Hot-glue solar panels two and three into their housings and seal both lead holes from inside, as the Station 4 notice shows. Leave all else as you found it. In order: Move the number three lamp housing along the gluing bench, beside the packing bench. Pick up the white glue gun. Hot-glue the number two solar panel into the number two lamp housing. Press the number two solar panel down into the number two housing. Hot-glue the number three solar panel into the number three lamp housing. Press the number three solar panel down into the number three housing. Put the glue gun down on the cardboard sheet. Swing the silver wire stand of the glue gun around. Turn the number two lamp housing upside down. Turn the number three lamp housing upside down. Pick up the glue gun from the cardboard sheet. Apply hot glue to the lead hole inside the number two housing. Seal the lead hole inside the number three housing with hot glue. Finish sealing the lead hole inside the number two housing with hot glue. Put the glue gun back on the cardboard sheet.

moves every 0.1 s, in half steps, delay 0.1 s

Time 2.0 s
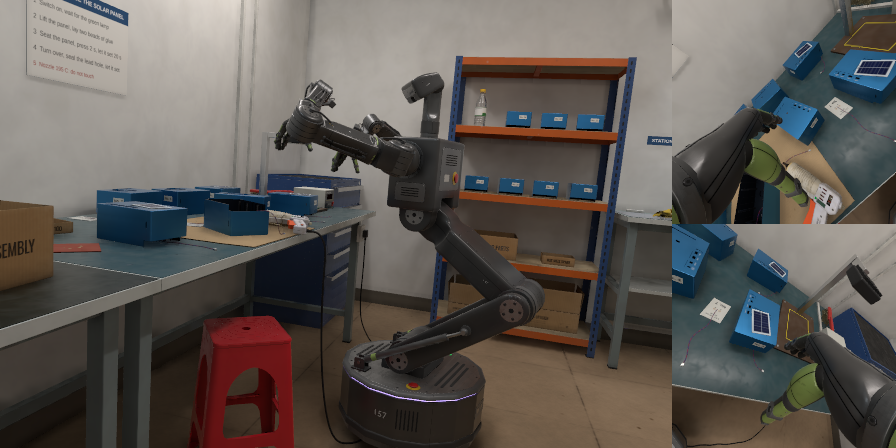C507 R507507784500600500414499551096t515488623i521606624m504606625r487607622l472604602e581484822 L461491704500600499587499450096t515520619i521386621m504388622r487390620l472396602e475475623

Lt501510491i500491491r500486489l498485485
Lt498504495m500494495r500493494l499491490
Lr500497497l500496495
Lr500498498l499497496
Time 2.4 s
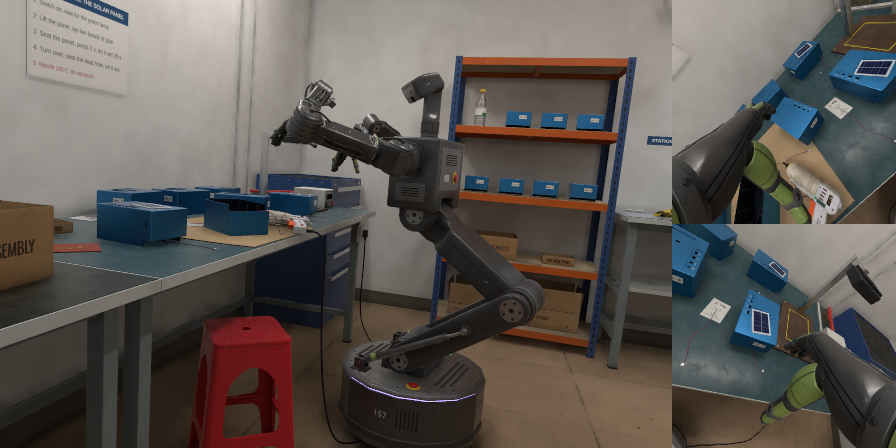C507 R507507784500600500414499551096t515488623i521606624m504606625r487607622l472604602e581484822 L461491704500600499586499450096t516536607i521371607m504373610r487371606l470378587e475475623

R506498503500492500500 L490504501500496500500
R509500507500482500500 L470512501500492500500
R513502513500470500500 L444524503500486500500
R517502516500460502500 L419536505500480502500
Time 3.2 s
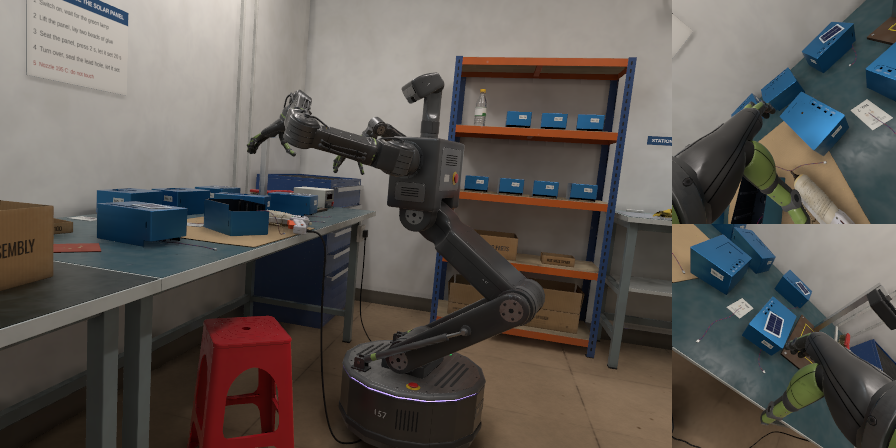C507 R511509789499600501401499516096t515488623i521606624m504606625r487607622l472604602e594489825 L439501705501600499594499467096t515536606i521371607m504370608r487369604l470377586e472480627

R520502518500452500500 L417536505500480502500
R520502520500452500500 L440524503500484502500
R520504520500454500500 L468514501
R520504518500454500500
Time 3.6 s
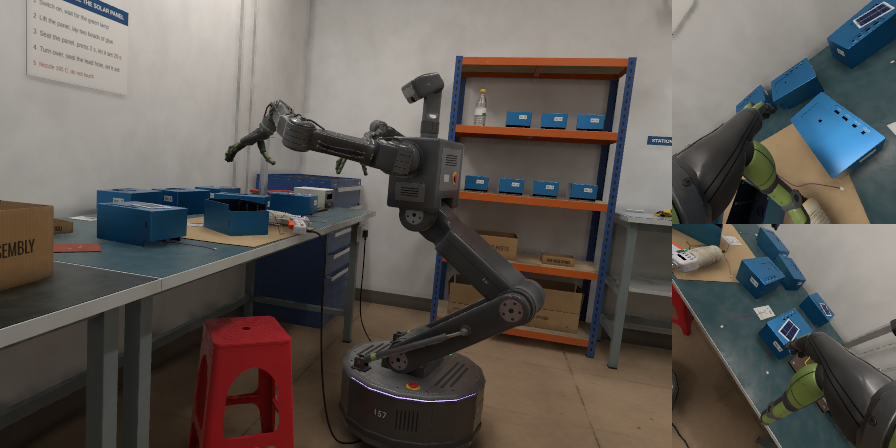C507 R515510793500600500402500481096t515488623i521606624m504606625r487607622l472604602e603493826 L421509707501600500598499481096t515536606i521371607m504370608r487369604l470377586e470482633

R520504518500452500500
R520502520500452502500e508504503 L502496498
R520504520500452500500
R518504520500454500500
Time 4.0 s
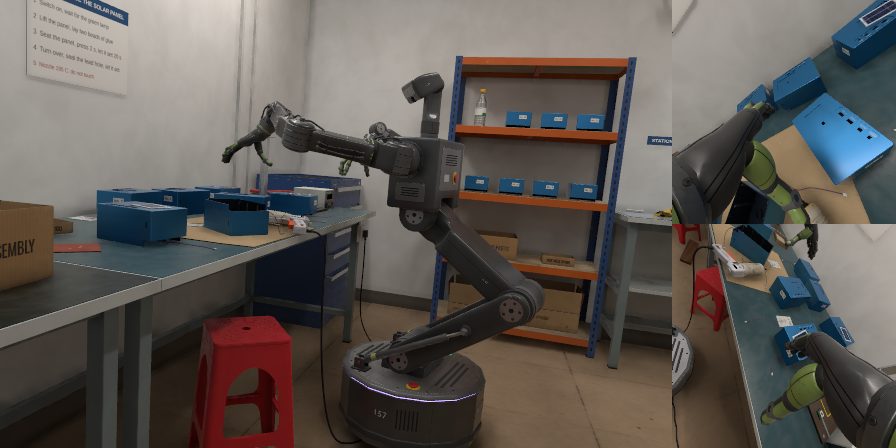C507 R520511797500600500414499449096t515488623i521606624m504606625r487607622l472604602e605495826 L419510707500600500598500482096t515536606i521371607m504370608r487369604l470377586e470483633

R517504516500460500500
R513502511500470500500
R508500505500482500500
R504498502
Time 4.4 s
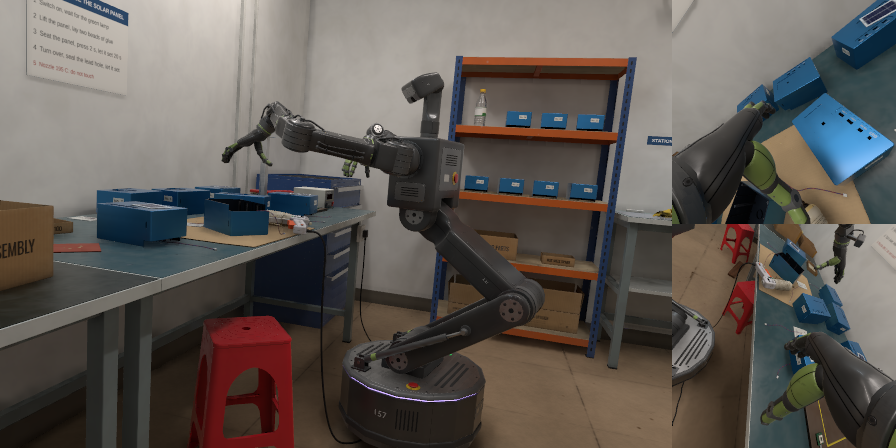C507 R523512801500600499433499426096t515488623i521606624m504606625r487607622l472604602e604496826 L419510707500600500598500482096t515536606i521371607m504370608r487369604l470377586e470483633

R502498500502498500500
hold
hold
hold
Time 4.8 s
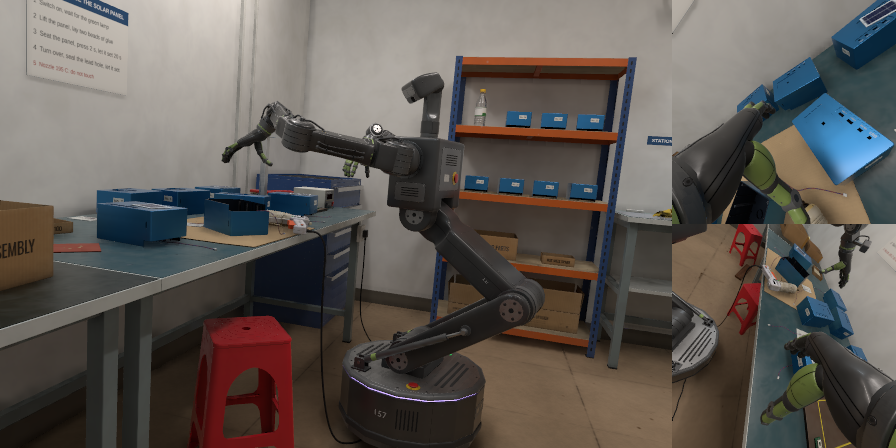C507 R523512802500600500435500424096t515488623i521606624m504606625r487607622l472604602e603496826 L419510707500600500598500482096t515536606i521371607m504370608r487369604l470377586e470483633

hold
R502496496
L502496498
hold
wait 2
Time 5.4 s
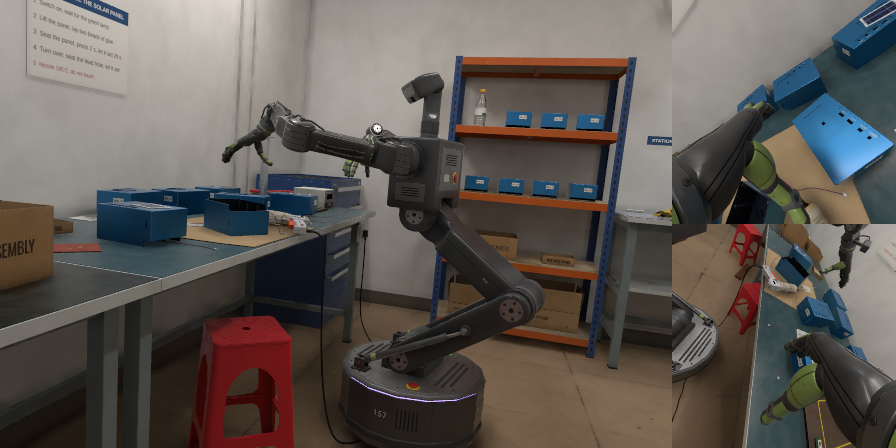C507 R523512801500600500435500424096t515488623i521606624m504606625r487607622l472604602e603496826 L419509707500600500598500482096t515536606i521371607m504370608r487369604l470377586e470483633

E496501
E476505
E445511
E413517
E393521
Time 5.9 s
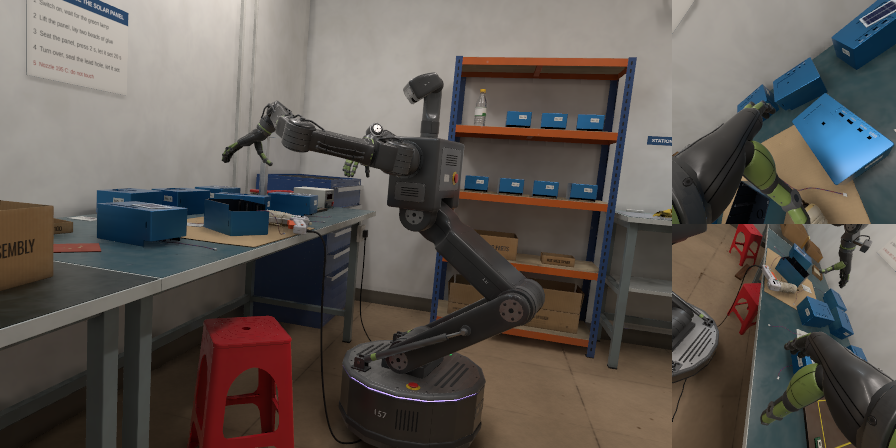C507 R523512801500600500435500424096t515488623i521606624m504606625r487607622l472604602e603496826 L419509707500600500598500482096t515536606i521371607m504370608r487369604l470377586e470483633

E392521
E411517
E444511
hold
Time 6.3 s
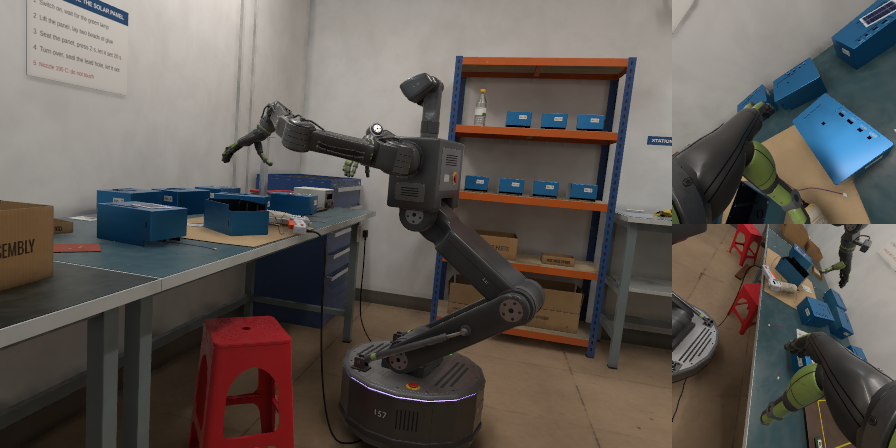C507 R523512801500600500435500424096t515488623i521606624m504606625r487607622l472604602e603496826 L419509707500600500598500482096t515536606i521371607m504370608r487369604l470377586e470483633

hold
hold
hold
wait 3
B506496499
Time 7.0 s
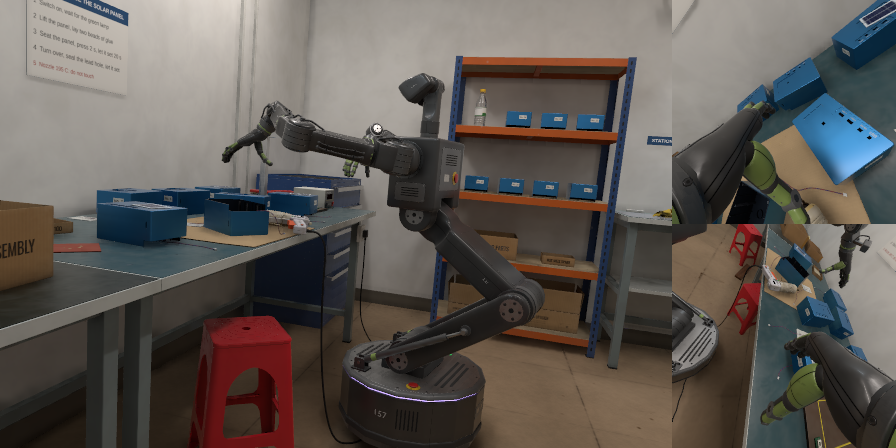C507 R523512801500600500435500424096t515488623i521606624m504606625r487607622l472604602e603496826 L419509707500600500598500482096t515536606i521371607m504370608r487369604l470377586e470483633

B516490498
L499500505500498500500 B527484496
B536478495
B545472494
